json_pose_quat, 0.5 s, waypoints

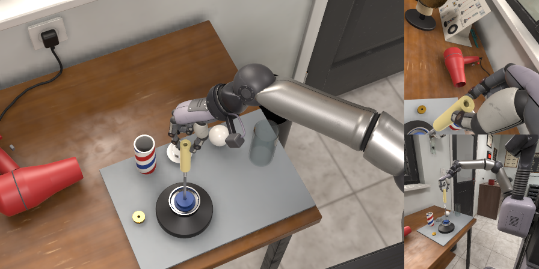R 504 82 324, -18 19 -97, 72 69 0, 7, tips 13 25 104, 13 52 105, 6 37 53, -9 36 47. Base. Camera 12 345 1367, 42 -25 -87, -47 -88 3
{"arm": {"position": [0.504, 0.082, 0.324], "rotation": [0.119, -0.389, -0.912, -0.052], "gripper": 0.007, "thumb": [0.013, 0.025, 0.104], "index": [0.013, 0.052, 0.105], "middle": [0.006, 0.037, 0.053], "ring": [-0.009, 0.036, 0.047]}, "base": [0.000, 0.000, 0.000]}

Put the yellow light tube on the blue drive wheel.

{"arm": {"position": [0.504, 0.082, 0.313], "rotation": [0.115, -0.389, -0.913, -0.053], "gripper": 0.000, "thumb": [0.014, 0.035, 0.101], "index": [0.015, 0.042, 0.102], "ring": [-0.008, 0.035, 0.047]}, "base": [0.001, -0.001, 0.000]}
